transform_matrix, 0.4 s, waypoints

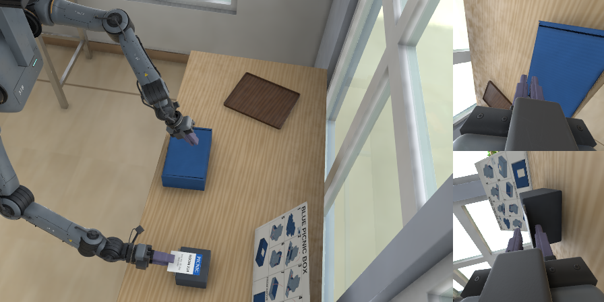R 641 -478 858, 99 -4 -14, -14 0 -99, 27. L 668 -32 971, 50 -1 -87, -87 1 -50, 8. Base. Camera 821 -1009 2324, -1 57 -82, 100 8 4
right matrix: -0.036 -0.144 0.989 0.641 -0.999 0.004 -0.035 -0.478 0.001 -0.990 -0.144 0.858; gripper: 0.027
left matrix: -0.015 -0.866 0.499 0.668 -1.000 0.013 -0.008 -0.032 0.000 -0.500 -0.866 0.971; gripper: 0.008
base: 0.000 0.000 0.000

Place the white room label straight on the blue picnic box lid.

right matrix: -0.036 -0.137 0.990 0.640 -0.999 0.003 -0.036 -0.478 0.002 -0.991 -0.137 0.858; gripper: 0.000
left matrix: -0.015 -0.866 0.499 0.667 -1.000 0.013 -0.008 -0.031 0.000 -0.499 -0.866 0.971; gripper: 0.009
